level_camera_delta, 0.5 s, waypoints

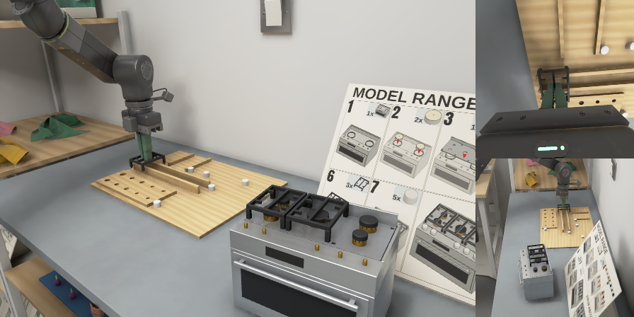R -258 341 932, 0 100 0, 76 0 -65, 3. Base. Camera 393, -1 36 93, 100 4 0

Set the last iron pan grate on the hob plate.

R529410462500499500497 B500500500
